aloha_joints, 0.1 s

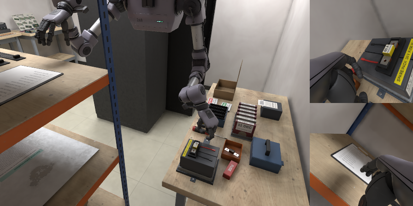R joints 38 23 123 -155 106 -170, 536 -224 543, 26 -1 -97, 97 5 26, 96, tips 15 -12 123, 26 105 124, 5 106 125, -16 106 122, -40 102 103. L joints -15 11 98 -23 -65 68, 363 418 110, 1 0 -100, -56 -83 0, 16, tips 16 -25 108, 23 -69 110, 5 -43 74, -11 -40 66, -27 -38 60. Torso joints 749. Base. Camera 1144 476 755, -79 -33 -52, -39 92 0
[-0.260, 0.197, 1.709, -0.403, -1.136, 1.181, 0.17, 0.016, -0.025, 0.108, 0.023, -0.069, 0.110, 0.005, -0.043, 0.074, -0.011, -0.040, 0.066, -0.027, -0.038, 0.060, 0.670, 0.404, 2.143, -2.710, 1.858, -2.964, 1.00, 0.015, -0.012, 0.123, 0.026, 0.105, 0.124, 0.005, 0.106, 0.125, -0.016, 0.106, 0.122, -0.040, 0.102, 0.103, 0.749, 0.000, 0.000, 0.000]

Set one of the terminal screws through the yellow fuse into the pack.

[-0.259, 0.161, 1.582, -0.502, -1.169, 1.450, 0.17, 0.015, -0.024, 0.108, 0.023, -0.069, 0.110, 0.005, -0.043, 0.074, -0.012, -0.040, 0.065, -0.027, -0.038, 0.060, 0.669, 0.404, 2.143, -2.710, 1.858, -2.964, 1.00, 0.015, -0.012, 0.123, 0.026, 0.105, 0.124, 0.005, 0.106, 0.125, -0.016, 0.106, 0.122, -0.040, 0.102, 0.103, 0.749, 0.000, 0.000, 0.000]
